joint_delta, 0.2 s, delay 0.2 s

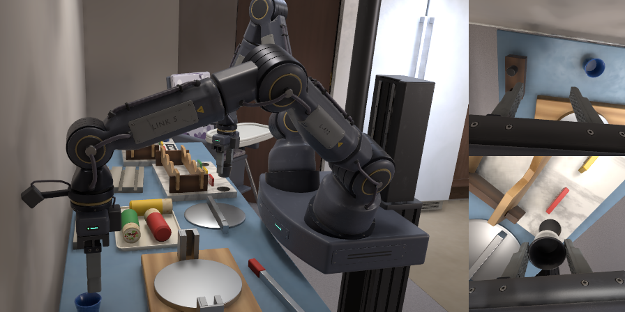R joints 7 9 -47 137 -13 22 1, 201 -396 103, 0 0 -100, -68 -74 -1, 51. L joints 7 50 -3 57 -19 70 0, 614 320 172, 0 0 -100, 5 -100 0, 69. Torso joints 574. Base. Camera 592 1027 590, -27 -92 -29, -96 27 6

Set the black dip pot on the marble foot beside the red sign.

R635583595498611412378497 L500499500502500499500500 B500500500
